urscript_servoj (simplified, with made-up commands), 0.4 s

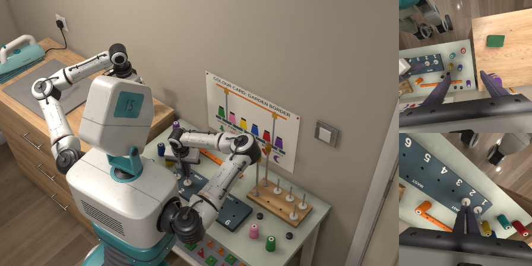R joints 102 7 -109 104 88 -68 75, 400 41 97, 16 6 -98, -38 93 0, 6. L joints 125 58 -100 100 109 -103 34, 442 310 326, 9 -1 -100, 14 99 0, 90. Torso joints 364. Base. Camera -547 -761 1554, 57 43 -70, 56 -83 -6
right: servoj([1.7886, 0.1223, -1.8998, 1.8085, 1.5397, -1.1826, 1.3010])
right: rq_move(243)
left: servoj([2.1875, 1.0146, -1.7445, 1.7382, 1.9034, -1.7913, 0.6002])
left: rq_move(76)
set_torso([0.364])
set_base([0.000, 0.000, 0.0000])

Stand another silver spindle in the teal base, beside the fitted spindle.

right: servoj([1.7758, 0.1191, -1.9095, 1.8056, 1.5248, -1.1744, 1.3062])
right: rq_move(255)
